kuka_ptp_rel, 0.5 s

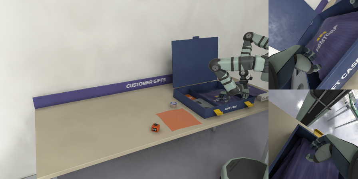R joints 109 5 27 126 12 -1 -132, 266 -93 75, 22 -17 -96, -76 59 -28, 25, tips 12 21 104, 18 58 105, 4 58 105, -11 58 102. L joints 87 23 13 132 -60 62 -104, 343 97 76, 14 -8 -99, -89 43 -16, 24, tips 13 -21 104, 18 -58 105, 4 -58 105, -11 -58 102. Torso joints 832. Base. Camera -264 1610 813, 68 -61 -40, -67 -74 -1

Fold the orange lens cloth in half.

R: PTP_REL {A1 2.22, A2 -0.14, A3 1.14, A4 2.97, A5 0.35, A6 0.68, A7 1.93}
R: GRIP(24.0)
R: SET_middle({middle_x -1.0, middle_y 0.2, middle_z 0.1})
L: PTP_REL {A1 -1.80, A2 1.57, A3 -0.05, A4 3.61, A5 -9.19, A6 0.31, A7 -11.22}
L: GRIP(24.2)
